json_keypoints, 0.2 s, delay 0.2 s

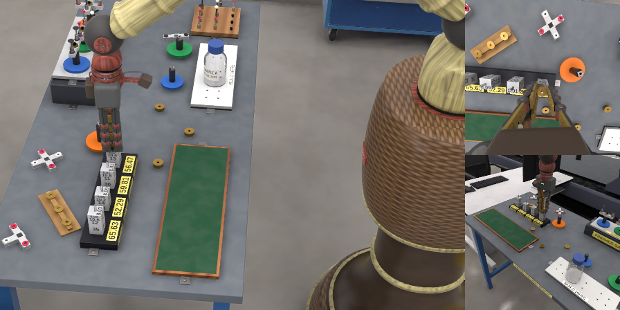R 785 60 91, 0 0 -100, 10 -99 0, 21. Camera 529 1379 1231, -1 -75 -66, -100 -3 4
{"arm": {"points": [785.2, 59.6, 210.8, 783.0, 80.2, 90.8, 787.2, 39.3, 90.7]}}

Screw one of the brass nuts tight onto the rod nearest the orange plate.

{"arm": {"points": [785.0, 59.7, 211.0, 782.4, 86.4, 91.0, 787.4, 33.3, 90.9]}}
